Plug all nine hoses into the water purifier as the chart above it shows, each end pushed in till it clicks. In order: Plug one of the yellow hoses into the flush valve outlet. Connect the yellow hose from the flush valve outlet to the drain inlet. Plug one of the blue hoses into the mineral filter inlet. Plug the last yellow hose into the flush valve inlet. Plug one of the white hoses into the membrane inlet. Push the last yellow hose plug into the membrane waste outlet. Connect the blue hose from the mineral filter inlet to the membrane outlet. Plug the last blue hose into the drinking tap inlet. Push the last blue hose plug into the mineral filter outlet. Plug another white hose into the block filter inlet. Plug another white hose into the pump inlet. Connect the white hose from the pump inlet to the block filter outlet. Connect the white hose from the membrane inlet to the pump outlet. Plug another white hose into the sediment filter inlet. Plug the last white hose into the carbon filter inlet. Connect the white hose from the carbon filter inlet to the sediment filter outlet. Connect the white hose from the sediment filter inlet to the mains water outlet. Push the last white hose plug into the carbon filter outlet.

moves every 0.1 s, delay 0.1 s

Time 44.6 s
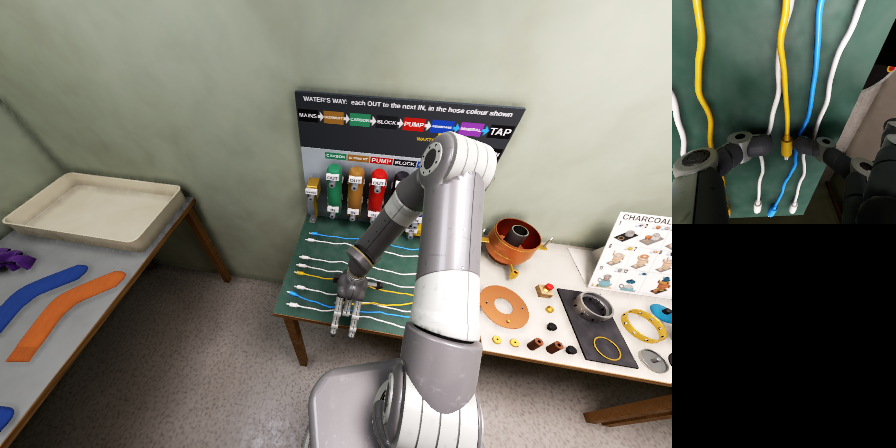C548 R508733362482598494490492401025t500474656i530624657m500522660r470625657e552573348 E492548

Rt500502501i500499500m500496498r500499501
Rt500509499i500495504m500487493r500496503
Rt500505500i500498502m500491496r500498501
Rt500512498i500496504m500483491r500495504
Rt500496505i500503497m500500505r500503497
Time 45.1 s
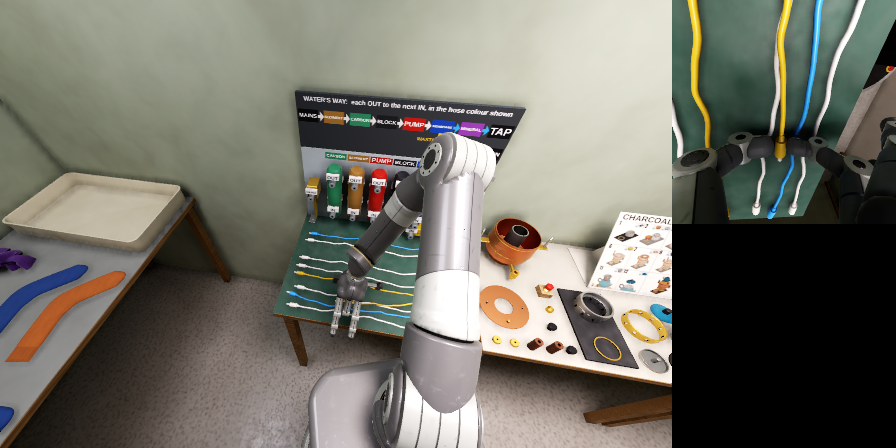C548 R508733361482598493490491401011t500477653i530622659m500511655r470621660e552574348 E492548

Rt500503502i500500499m500495499r500501500
Rt500512498i500496503m500483491r500495504
Rt500519493i500492506m500474481
Rt500519493i500492506r500490508
R499505494t500520493i500492506m500472481r500495503
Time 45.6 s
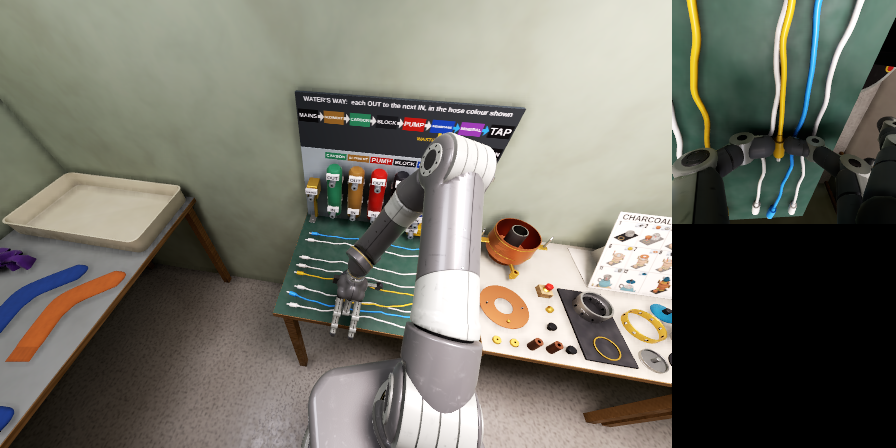C548 R508733361482598493490491401009t500478654i530618662m500510658r470615665e552574348 E492548

R499502494t500520492i500492505m500472480r500498501
R499496494t500520491i500492505m500471479r500499500
R500490496t500521490i500492505m500470478r500502499e505493495
R500487499t500522488i500492505m500469476
R500488500i500492504
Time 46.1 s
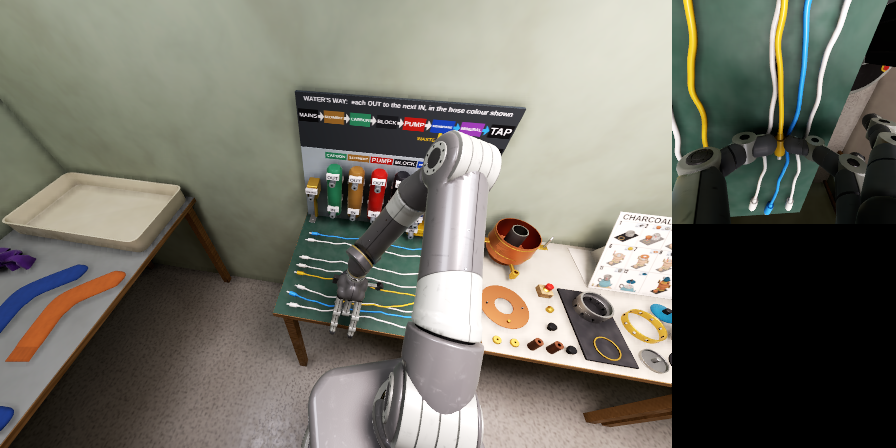C548 R508731360482598492490490401007t500479657i530606670m500510660r470604673e554572346 E492548

R500492500i500492504
hold
hold
hold
Ri500509496r500507495
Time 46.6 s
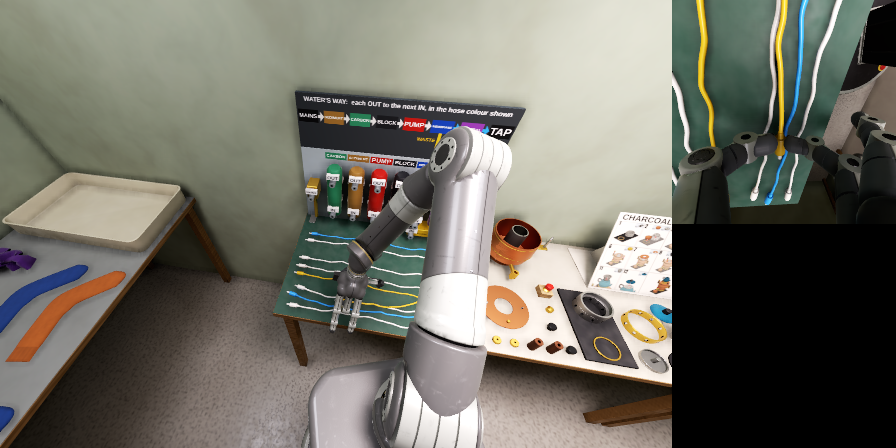C548 R508727360482598491490489401006t500480658i530596676m500510661r470608671e555569345 E492548

Ri500519489
Ri500519489r500507494
Ri500518487r500507494
Ri500514488r500507494
Rr500507494
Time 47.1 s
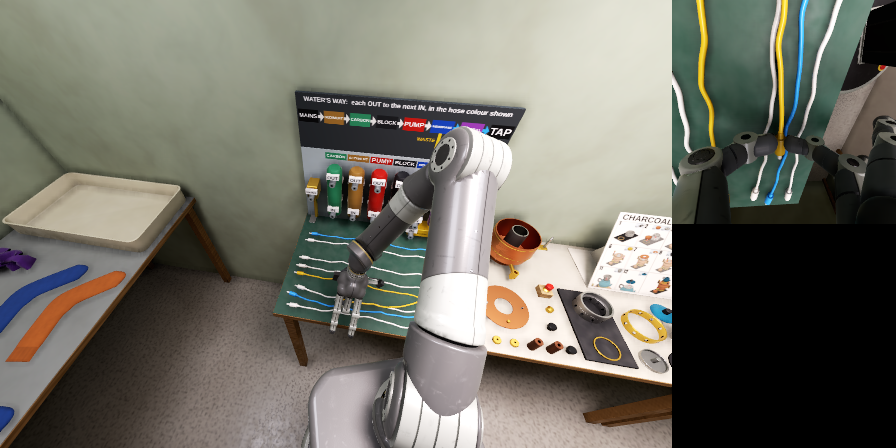C548 R508727360481598491490489401006t500480658i530619662m500510661r470612667e555570345 E492548

Rr500507494
Rr500507494
hold
hold
R510491504500504500500
R521481508500509500500
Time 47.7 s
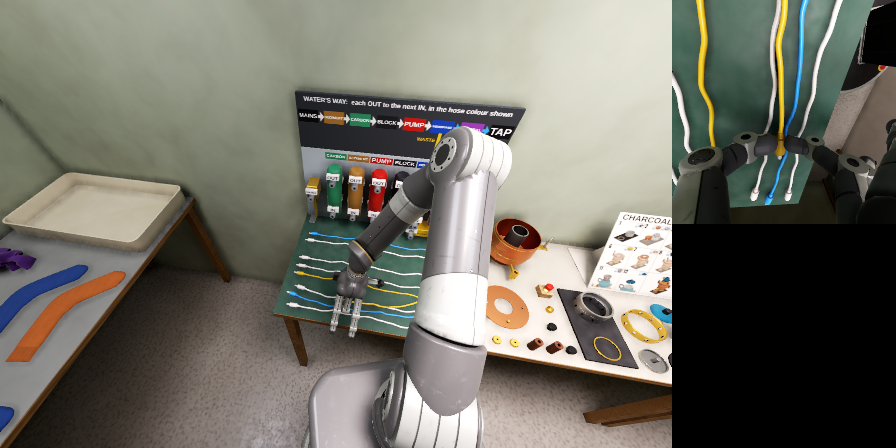C548 R508727360481598491489489401006t500480658i530626655m500510661r470614666e555570345 E492548

R531474512499513500500
R537471515499516500500
R541474518499518500500
R544479518499518500500
R545485518499518500500
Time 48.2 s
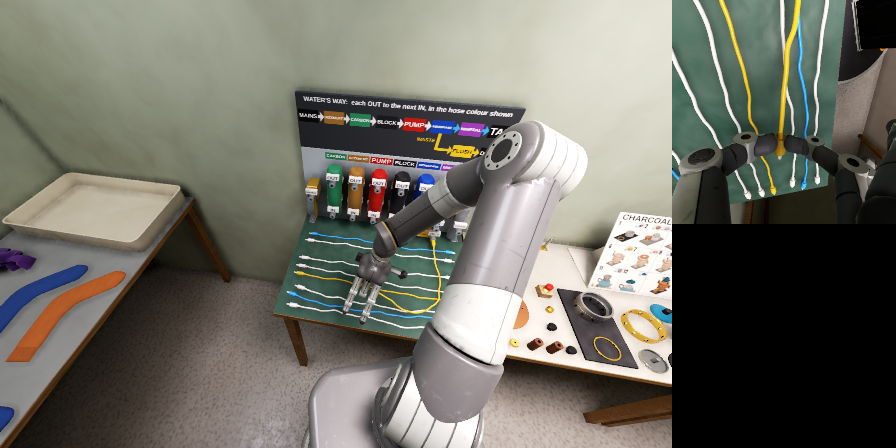C548 R527713368480598496461488409006t500480658i530626655m500510661r470614666e570561332 E492548

R544490518499519500500
R543493519499519500500
R544496518499518500500
R544497518499518500500
R544498518499519500500
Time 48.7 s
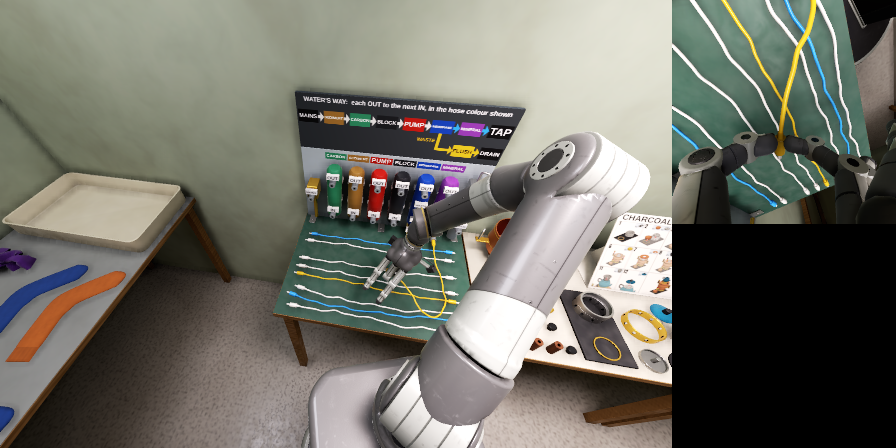C548 R551708378479598501432486428006t500480658i530626655m500510661r470614666e583560323 E492548

R544499518499519500500e510505496
R544500518499518500500
R544499519500518500500
R544499518500518500500
R544499518500518500500
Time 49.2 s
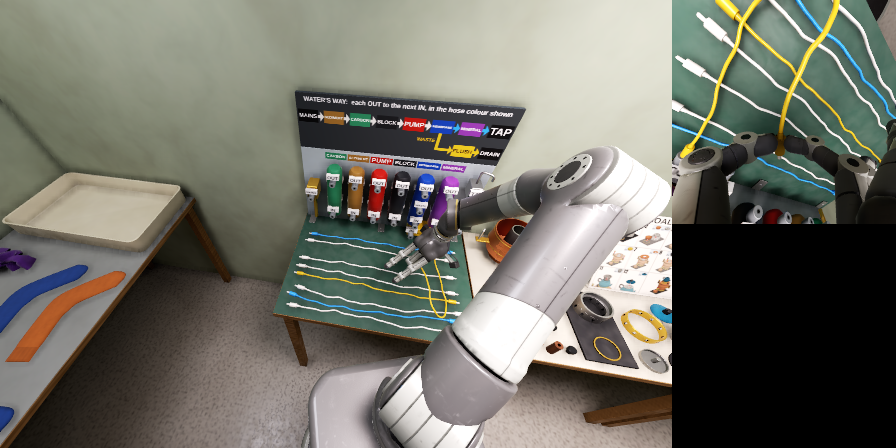C548 R576707388480598507411484457006t500480658i530626655m500510661r470614666e590564320 E492548

R544500518499519500500
R544500518499519500500
R544500519500518500500
R544500518500518500500
R544500518500519500500
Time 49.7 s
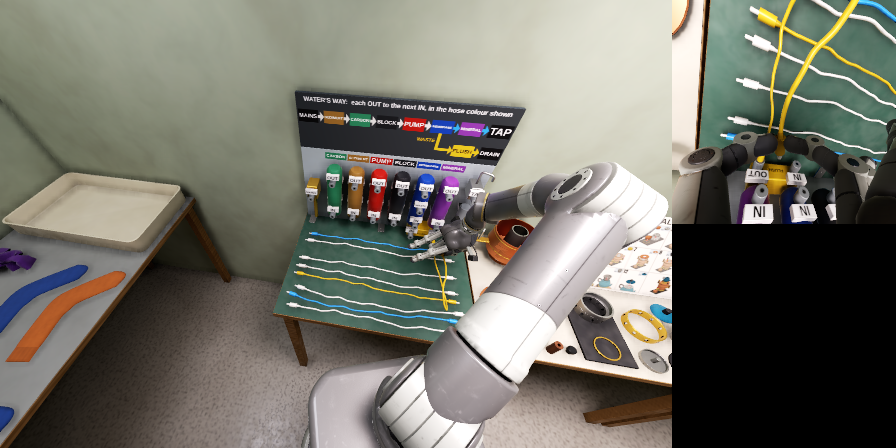C548 R600707399482598512402483491006t500480658i530626655m500510661r470614666e596571321 E492548

R543500520500518500500
R540501521500516500500
R527503520500511500500
R512505517
R503504512
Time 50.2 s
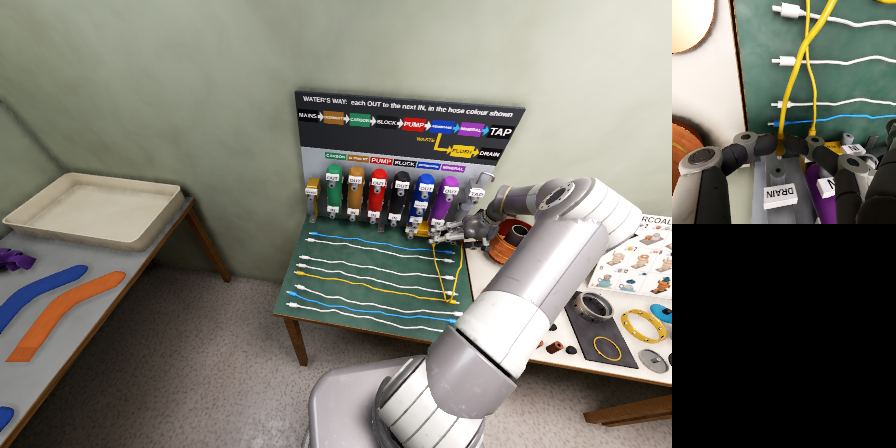C548 R620708409484598516403482519006t500480659i530626655m500510661r470614666e599581325 E492548

R500502506501500499500
R500501502
hold
hold
R500499500
hold
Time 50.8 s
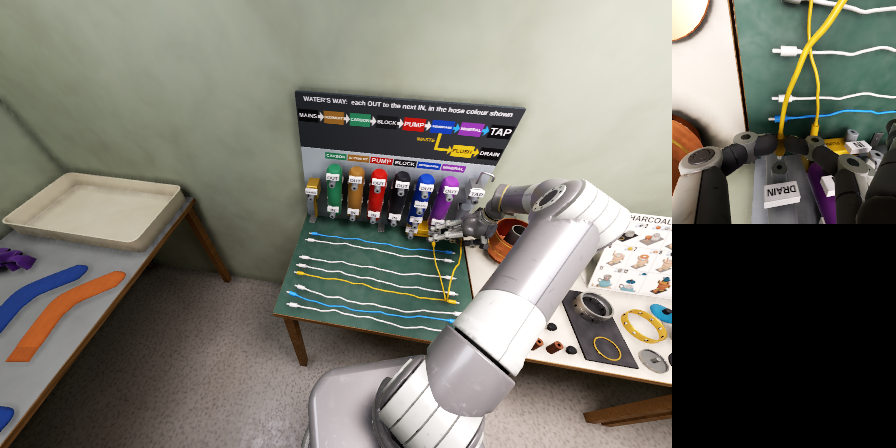C548 R620709412485598516403482519006t500480659i530626655m500510661r470614666e599584327 E492548

hold
R501498504
R502497508501500499500
R501498508
R500500506
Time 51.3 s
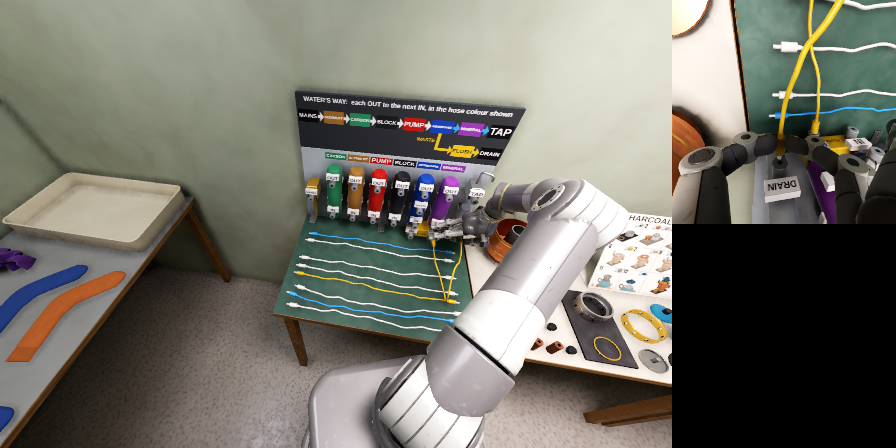C548 R621708414486598517403483518006t500480659i530626655m500510661r470614666e599584328 E492548

R501501505
R501502504
R500503503
R500502503
R500500503
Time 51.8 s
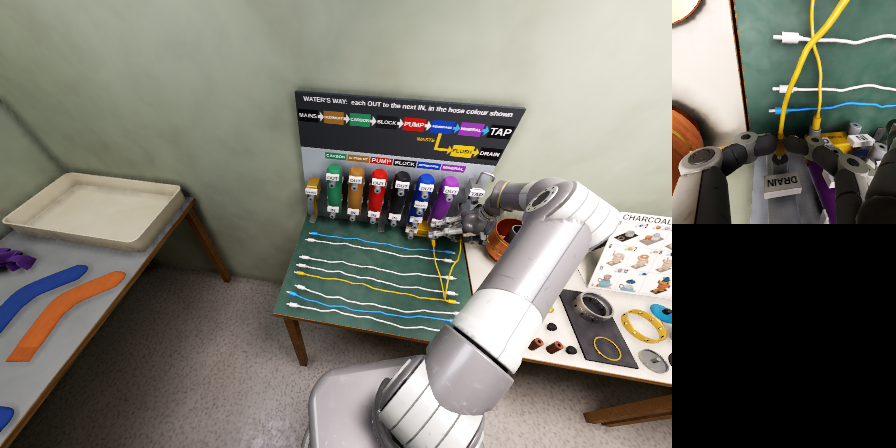C548 R621709416486598517403483518006t500480659i530626655m500510661r470614666e598586329 E492548

R501499503
hold
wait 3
R501499502
R501499503
R501499505
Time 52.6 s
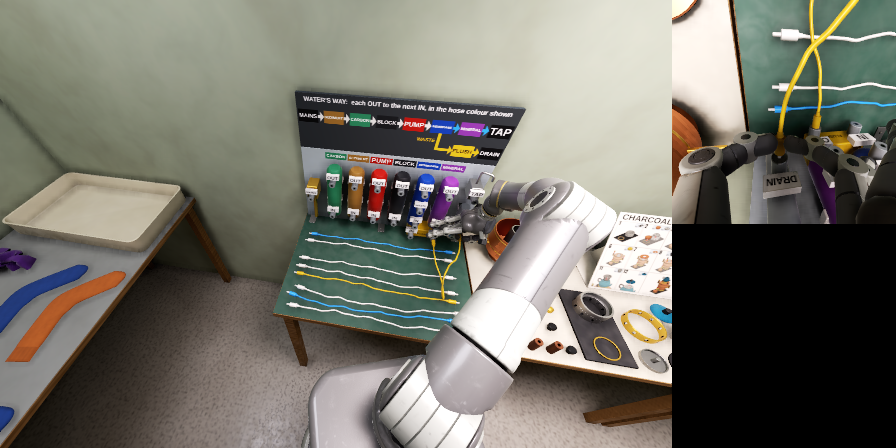C548 R621709417486598517403483518006t500480659i530626655m500510661r470614666e598587330 E492548

R501498506
R500498506
R500498507
R500498507
hold
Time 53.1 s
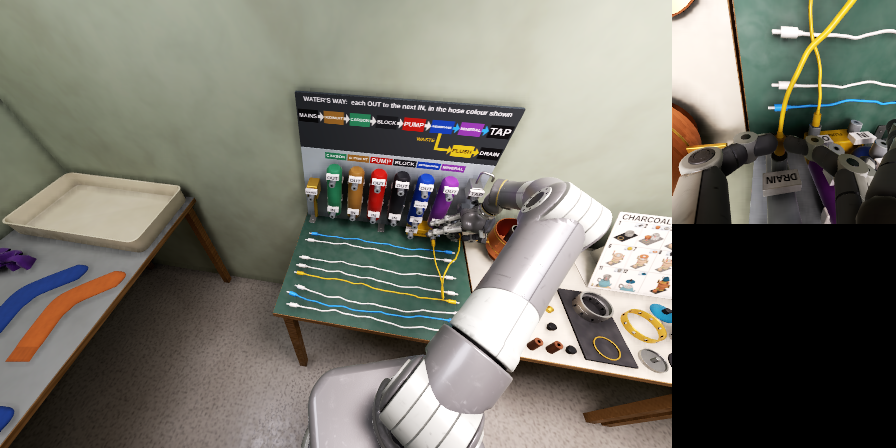C548 R621709419486598517403483519006t500480659i530626655m500509661r470614666e598588331 E492548

hold
R500499503t500511494m500483489r500504497
R500500500t500501500m500499500r500501500
R501503497505500499500t500498500m500501500
R501506495509501499500t500497500m500503500r500499501
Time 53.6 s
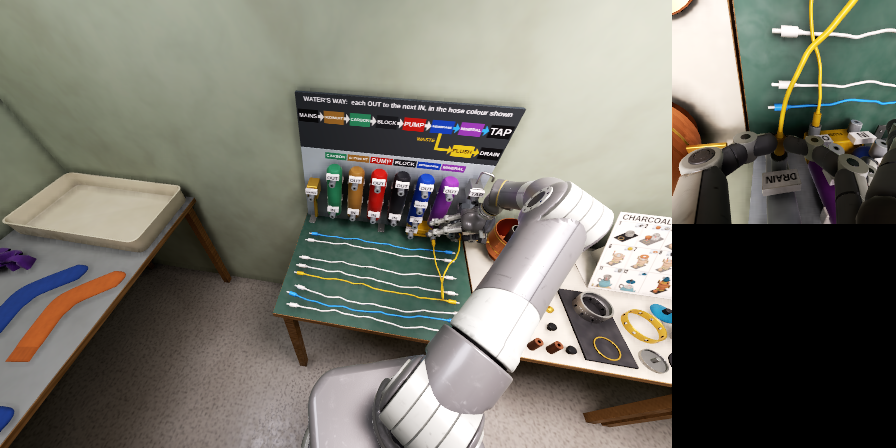C548 R621709418486597518403483518007t500479659i530626655m500509661r470615665e598587330 E492548

R501508493511501499500t500495500m500504500r500498502
R501508493511501498500t500492500m500511500r500502498
R501505496507501499500t500496499i500499501m500511499r500506495
R500501498t500501499m500509499r500509492
Rm500503500
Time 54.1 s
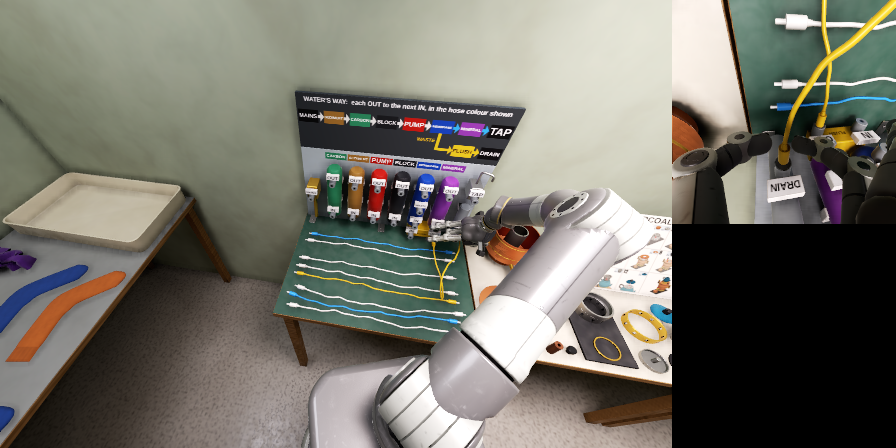C548 R622712416489594534403482518025t500473659i530625656m500521660r470615665e604584322 E492548

Rm500499500r500509492
Rt500507500i500500501m500496500r500508493
Rt500505500m500495500
Rt500504500m500495500
Rt500503500m500495500
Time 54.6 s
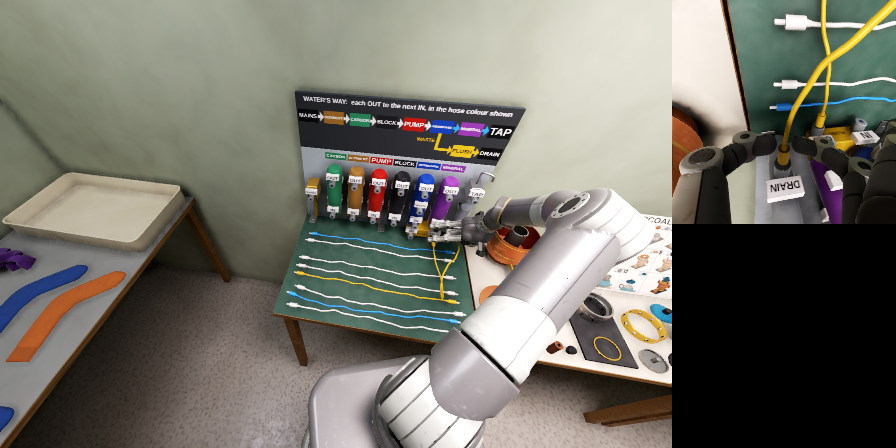C548 R622712416489594534403482518016t500480658i530626656m500519660r470622660e604584322 E492548

R500500500t500503500m500495500
Rt500503500m500495500
Rt500504500
Rt500501499m500497499r500502498
Rt500504496i500496503m500491494r500499500
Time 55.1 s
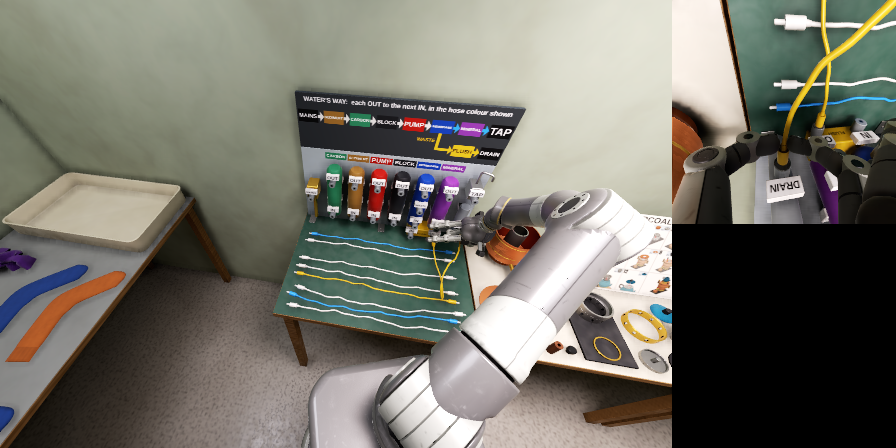C548 R622712416489594534403482518007t500483659i530625657m500513660r470622659e604584322 E492548

Rt500504496i500492507m500490494r500495504
Rt500504498i500493506m500492497r500492506
R500499502i500492506m500494498r500494505
R501498504i500492506r500496503
R500497508t500504498i500492506m500493497r500499501
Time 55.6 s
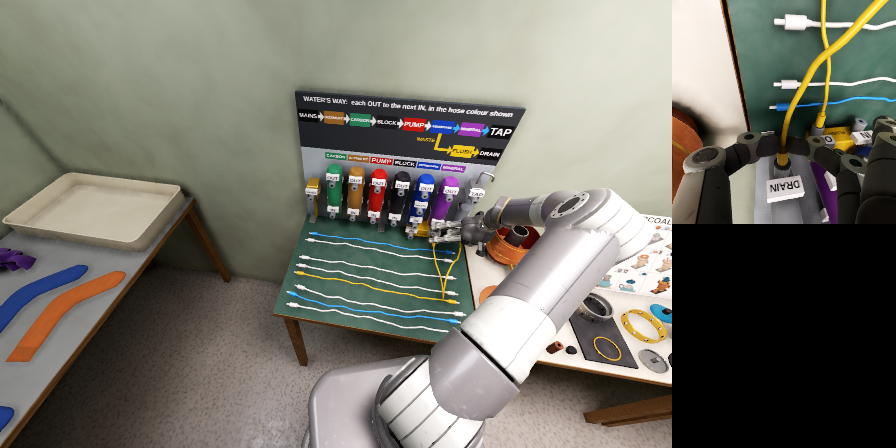C548 R622712416489594533403482518003t500484657i530615665m500511659r470610669e604584322 E492548

R500497512t500505498i500492505r500498501
R500496516i500493504
R500496519m500492496
R499495519t500506498i500494503m500491496
R499494522i500493503
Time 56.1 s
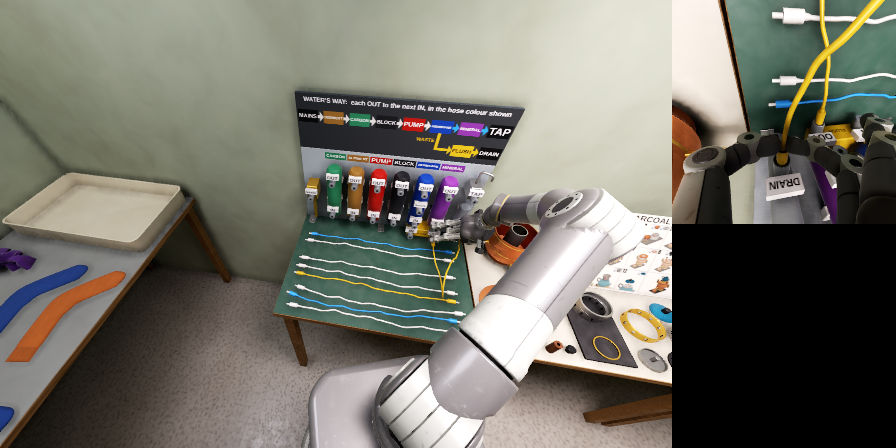C548 R621712419488594533403482518003t500484657i530605672m500511659r470604673e603585324 E492548

R499494523t500506497i500494503
R499494521i500494503
R500496511t500507497i500495502m500490495
R501497502t500508497m500489495
R501499498
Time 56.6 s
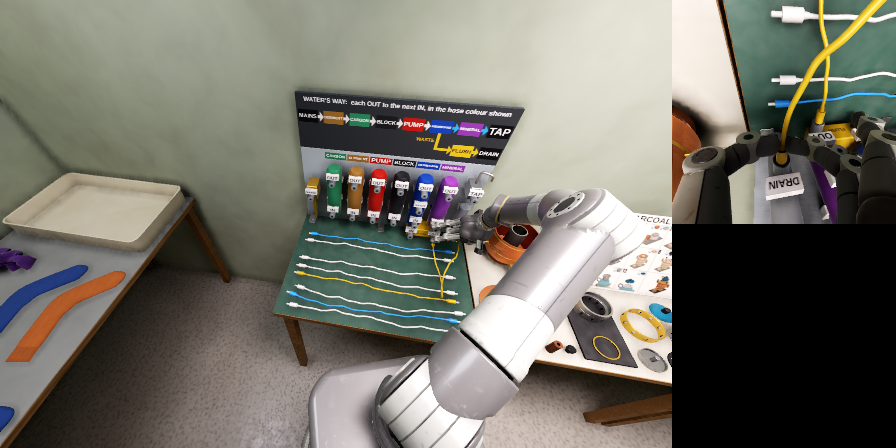C548 R621712418489593534403482518003t500483657i530595676m500510659r470604673e603585323 E492548

R501499496m500490495
Rt500506498m500492496
R500500497t500505498m500493497
Rt500504498m500495497
Rt500503499i500503499m500496498r500505496
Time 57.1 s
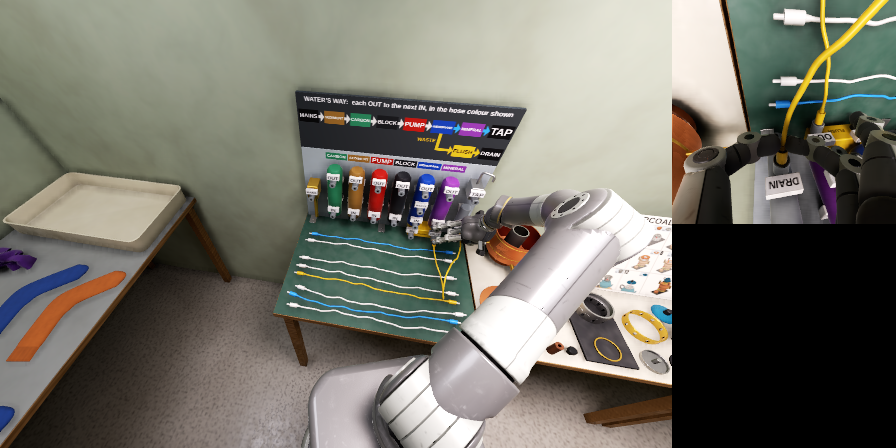C548 R622712417489593534403482518003t500484658i530594676m500511660r470604673e604584322 E492548

Ri500507497r500508495
Rt500502499i500510495m500497499r500510493
R500500498i500510495r500506496
Rt500499499i500511493m500501499r500505496
Rt500495500i500515490m500507499r500513490
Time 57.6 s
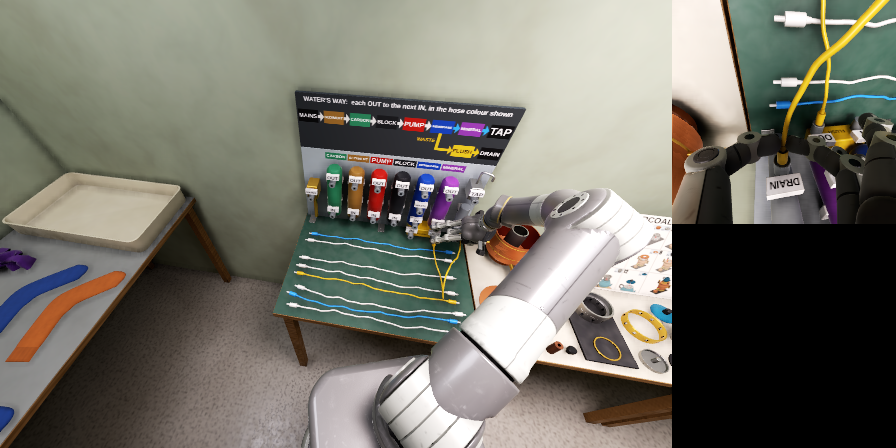C548 R622711417489594534403482518004t500484658i530605671m500511661r470608670e604584322 E492548

Rt500492500i500518487m500510500r500513490
Rt500492500m500509500
Rt500495500i500507494r500505496
Rr500505496
Rr500505496
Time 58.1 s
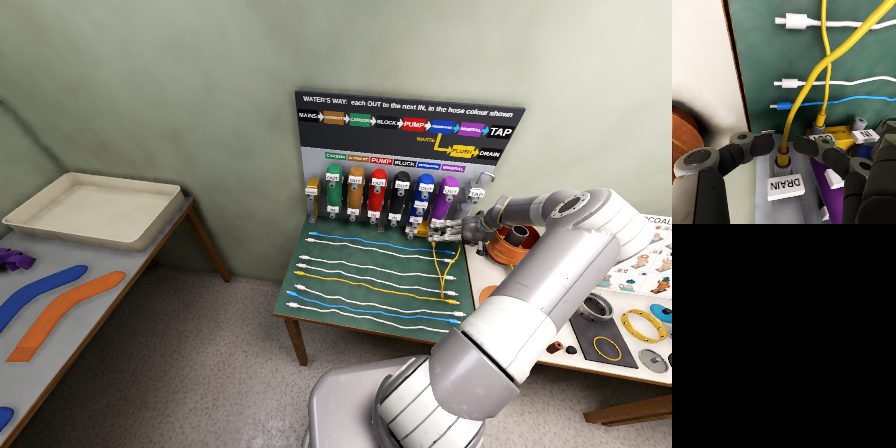C548 R622712416489594534403482518022t500476658i530624658m500522660r470620662e604584322 E492548

R500498499r500504496
R500491492500501500500r500503497
R500483484500503500500
R498486474499509500500
R495494468498514500500
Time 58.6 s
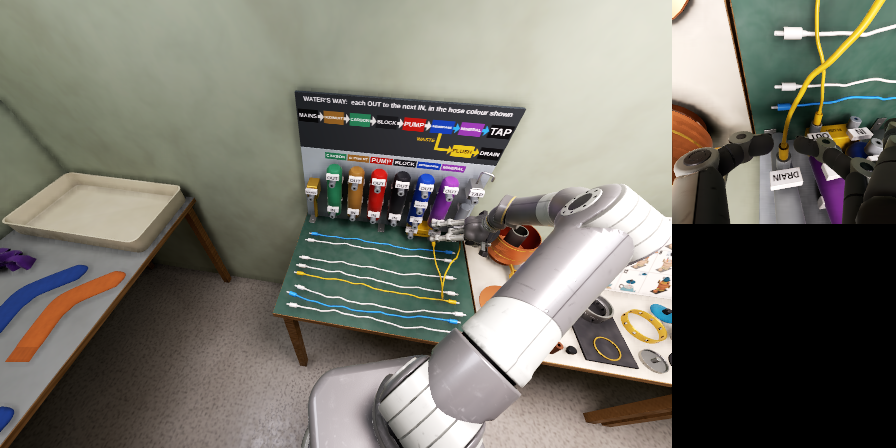C548 R622707411490594534404482521023t500475658i530624657m500522660r470624657e603579319 E492548

R493499466498517499500
R492501465498517499500
R490502466498517500500
R490503466498517500500
R490504467498517500500
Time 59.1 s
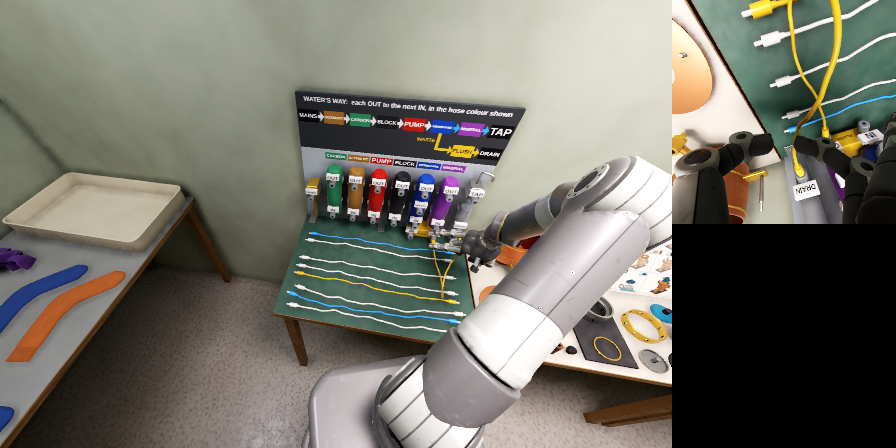C548 R618707392502595533416484552023t500475658i530625657m500522660r470624657e595564315 E492548

R490504467498517500500
R490504467498517501500
R491505467497516501500
R492506467497516500500
R491506468498517500500
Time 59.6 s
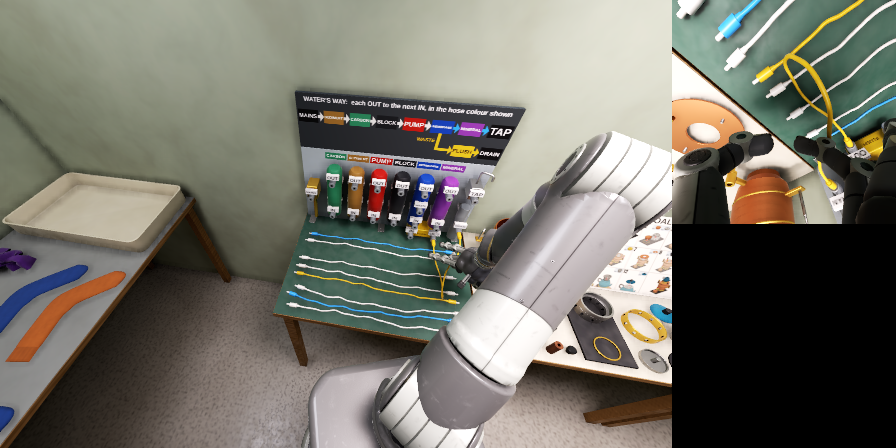C548 R613710374511596527437485576023t500475658i530625657m500522660r470624657e585556316 E492548

R491506467498517501500
R492506467498517501500
R492507467498517501500
R491507467498517501500
R491508467498517501500
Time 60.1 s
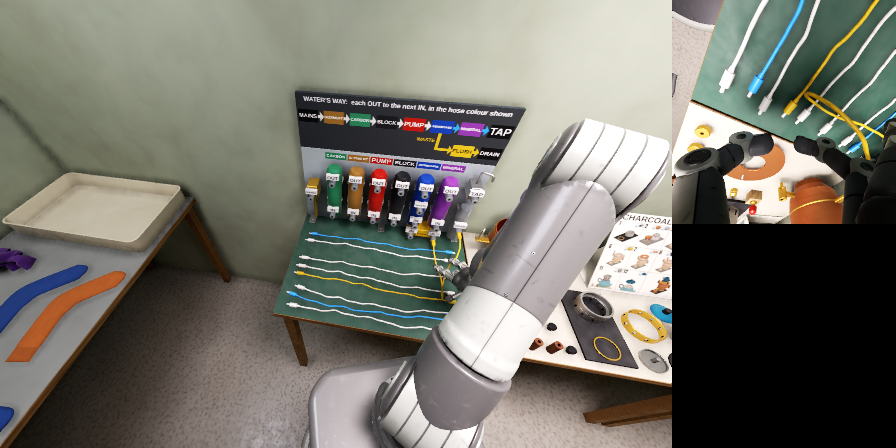C548 R608713355517597520466487593023t500475658i530625657m500522660r470624657e578553317 E492548

R492508468498516501500
R492509468498516501500
R492509469498516501500
R494507476499512501500e506502498
R496504485499508501500e507502496
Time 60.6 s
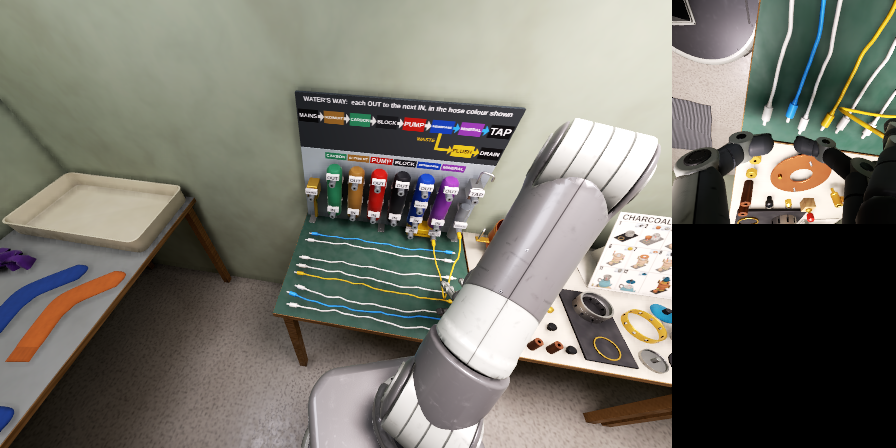C548 R604718338520597512496489599023t500475658i530625657m500522660r470624657e577553319 E492548

R498502492499504501500e503501499
R499501497500502500500e500501501
R499501499500501500500
hold
hold
R492510508
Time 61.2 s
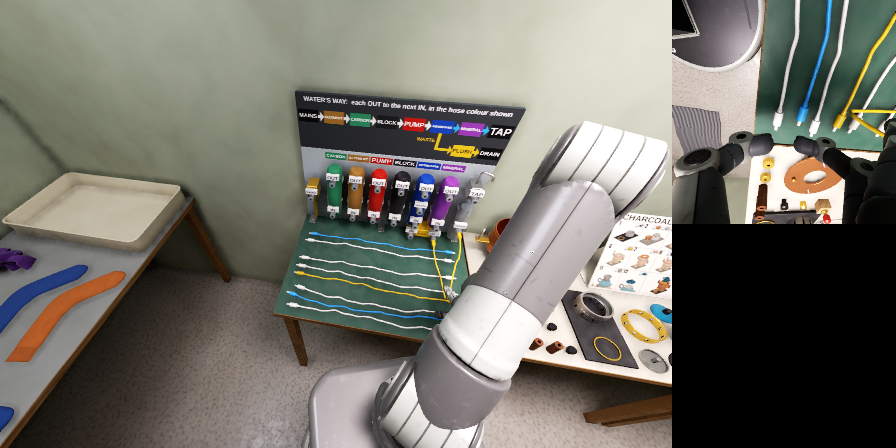C548 R603719335520598510502489599023t500475658i530625657m500522660r470624657e579553318 E492548

R484520516
R485524522
R490523521
R496519513
R500515504
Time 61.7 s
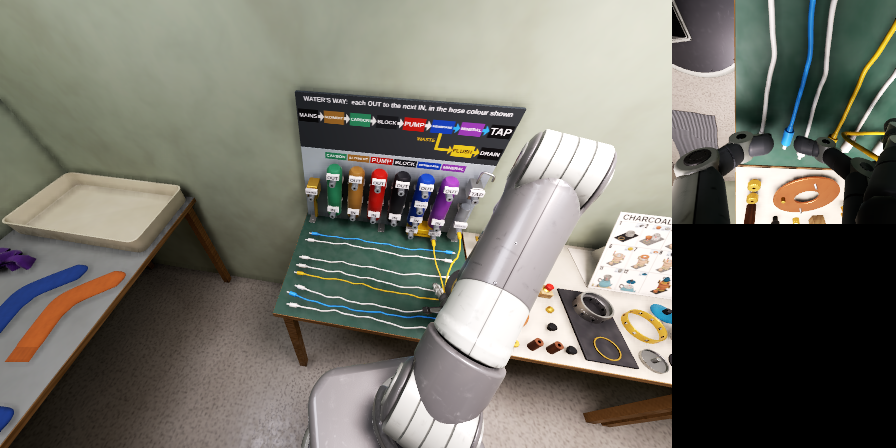C548 R598728343520598510502490599023t500475658i530625657m500522660r470624657e578562329 E492548

R504513499
R507511498
R507508499
R505507500
R503506501501500500500t500497504
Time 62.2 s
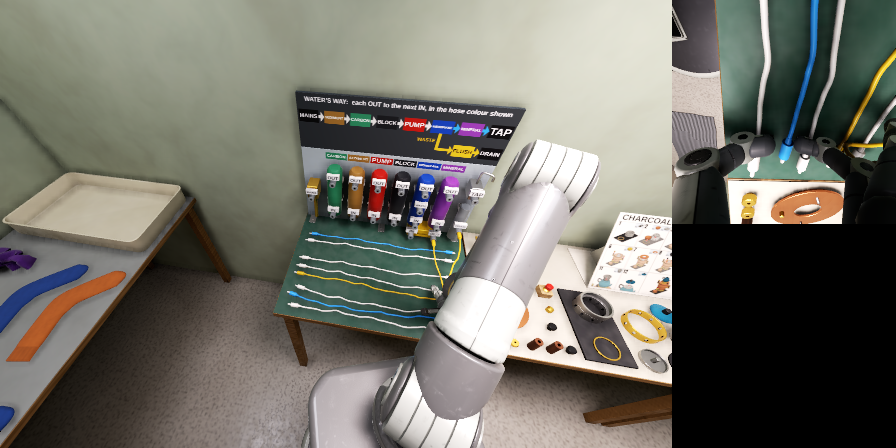C548 R599734344520598509503490599021t500478655i530625657m500522660r470624657e581568332 E492548

Rt500496504
Rt500495505m500501500
Rt500495505
R503505500t500494506
hold
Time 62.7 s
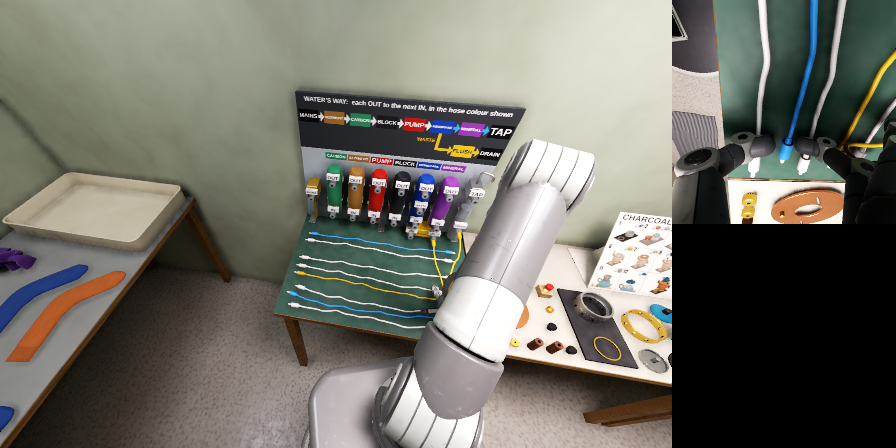C548 R599734344520598509503491600022t500478655i530625657m500523660r470624657e580568333 E492548

Rt500494506
Rt500493506
R502506500t500493506
hold
Rt500492506
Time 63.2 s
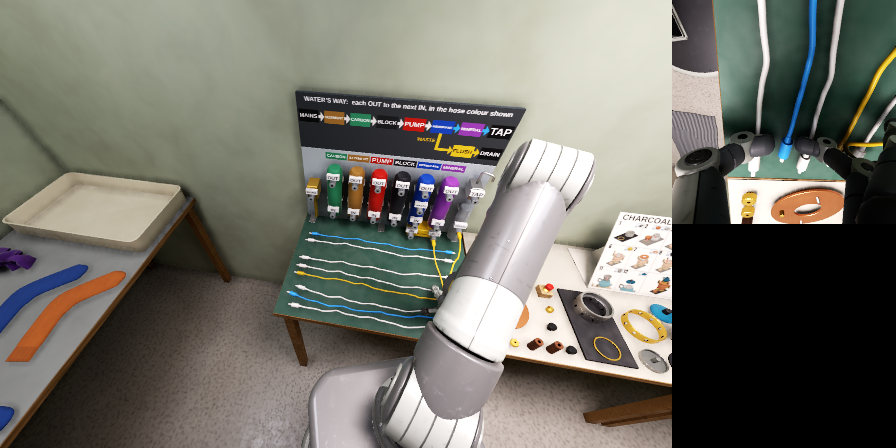C548 R599733344520598508503491600023t500477657i530625657m500523660r470624657e579568333 E492548

hold
Rt500492506m500499500
R502504499
R502500499m500499501
R503499500t500492506
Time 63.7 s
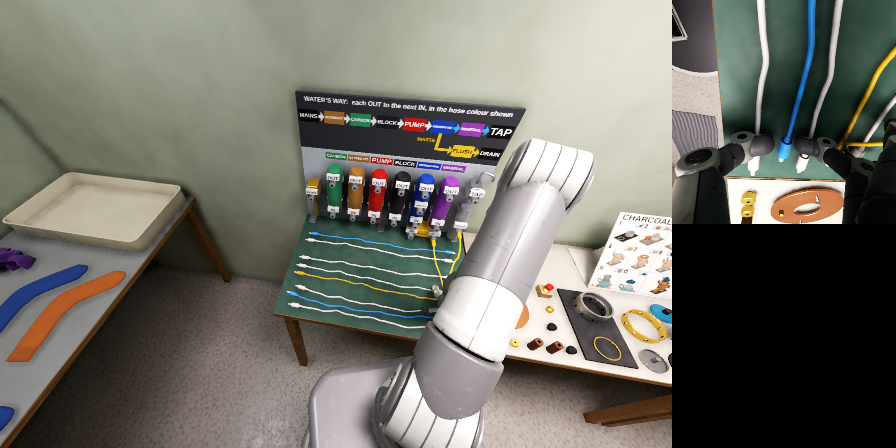C548 R599733344520598509503491600023t500476658i530625657m500522660r470624657e579567332 E492548

R504500502t500493504
R504501503
R504502502t500496501m500501499
R504505501t500498501
R503509500t500499500
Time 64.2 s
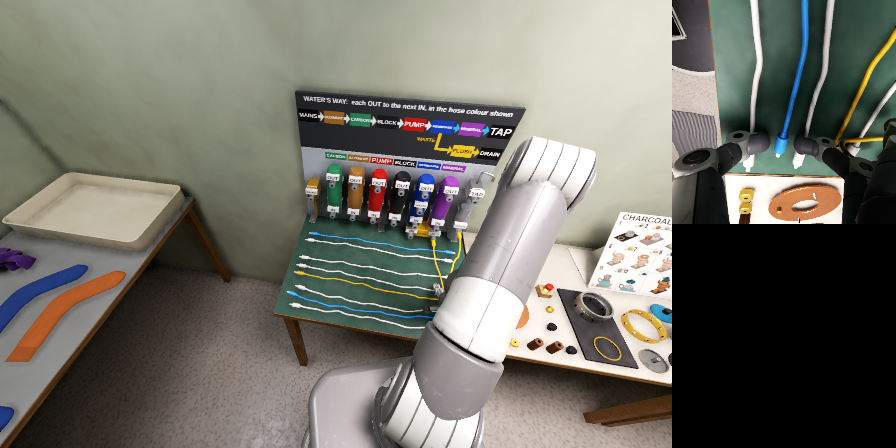C548 R600732345520598509503490599028t500471661i530625657m500522661r470624657e579566332 E492548

R503510500t500500501
Rt500500501
R502508502t500501502
hold
Rt500501502
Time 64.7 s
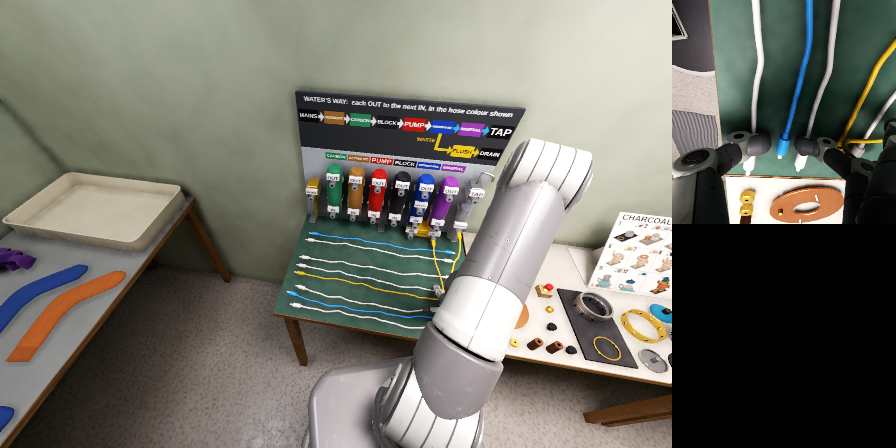C548 R601733345520598508503491600027t500473658i530625657m500523660r470624657e579567333 E492548

Rt500502502
hold
hold
Rt500502502
Rt500503502
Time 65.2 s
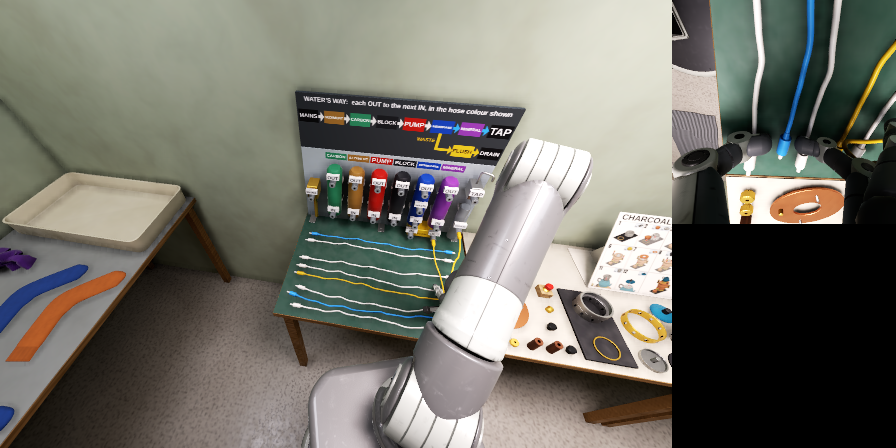C548 R601733345520598508503491600026t500473658i530625657m500523660r470624657e579567333 E492548

hold
Rm500499501
Rt500503503
hold
Rt500503502
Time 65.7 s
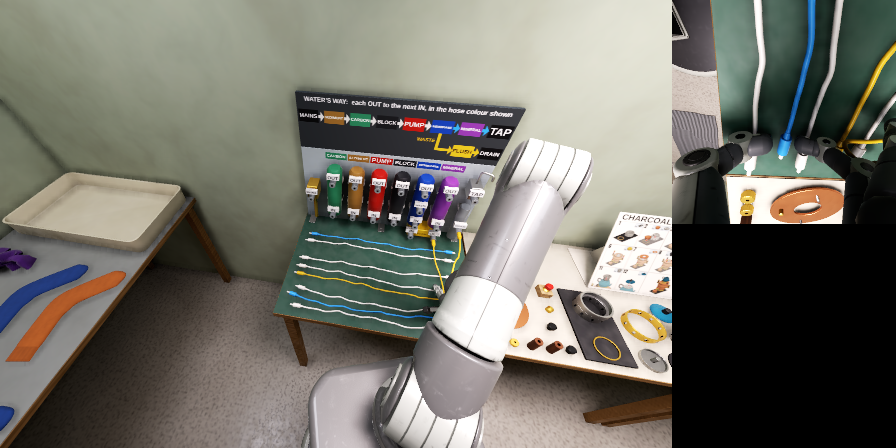C548 R601733345520598508503491600025t500474658i530625657m500523660r470624657e579567333 E492548

hold
R502501504
R502494504
R501494497m500500499
R501497489
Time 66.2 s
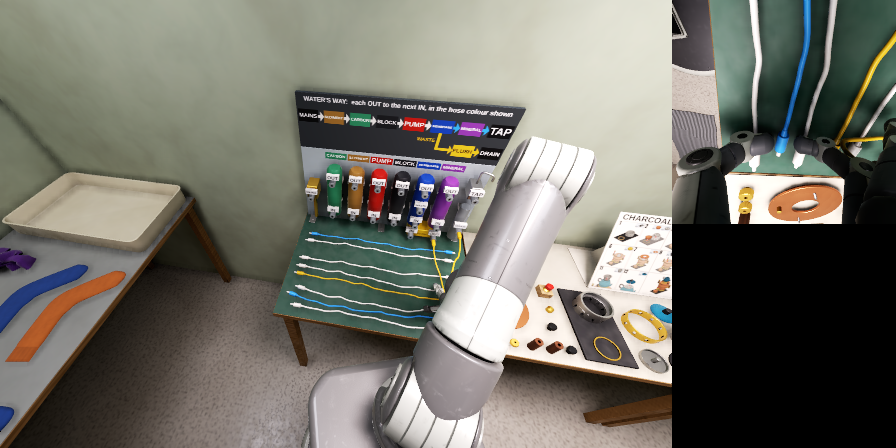C548 R601732345520598509502491600022t500476659i530625657m500522661r470624657e578566332 E492548

R500499485t500499499
R500500486t500498498m500501500
R500500496
R500500509
R500500516
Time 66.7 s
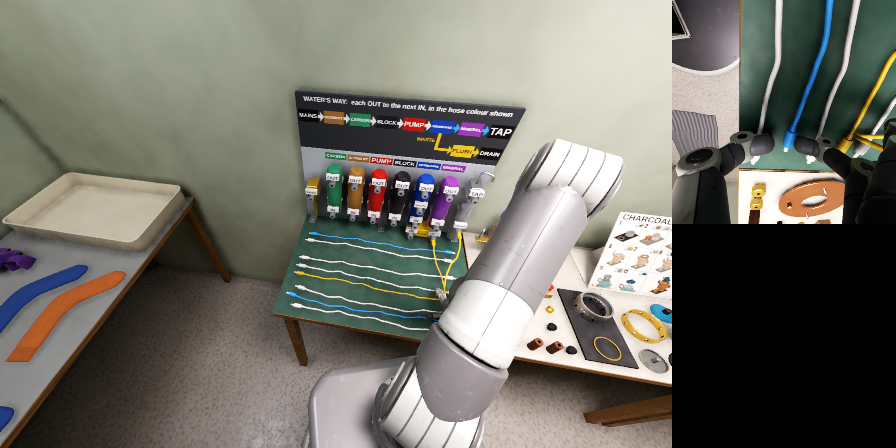C548 R601731340520597510503489599023t500476658i530625657m500522660r470624657e583565328 E492548

R500501517
R500504510
R500508501
R500509498
R500508498
